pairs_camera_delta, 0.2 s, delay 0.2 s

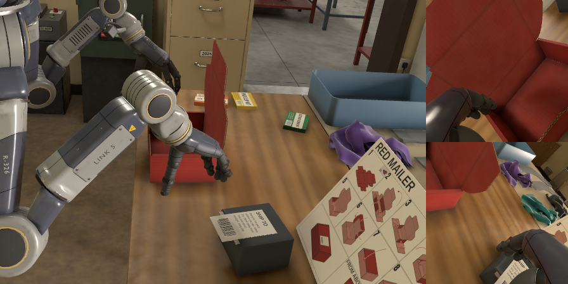R -42 74 935, -9 87 48, 76 -25 60, 96, tips 15 -12 123, 21 103 125, 4 106 125, -13 107 122, -28 105 102. L -161 -142 1299, -9 87 49, -98 -16 10, 96, tips 15 12 123, 21 -105 124, 4 -106 126, -13 -107 122, -28 -105 102. Base. Camera 675, 9 -87 -49

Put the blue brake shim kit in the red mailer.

R: position x=+35 y=+44 z=-49 rotation rx=+1.2 ry=-11.5 rz=-6.5 thumb thumb_x=+0 thumb_y=+0 thumb_z=+1 index index_x=+0 index_y=+2 index_z=-1 middle middle_x=+0 middle_y=+0 middle_z=+0 ring ring_x=+0 ring_y=-1 ring_z=+0 little little_x=+0 little_y=+0 little_z=+0 | L: position x=+1 y=+0 z=+0 thumb thumb_x=+0 thumb_y=+0 thumb_z=+0 index index_x=+0 index_y=+0 index_z=+0 middle middle_x=+0 middle_y=+0 middle_z=+0 ring ring_x=+0 ring_y=+0 ring_z=+0 little little_x=+0 little_y=+0 little_z=+1 | base forward=+0 left=+0 turn_left=+0.0
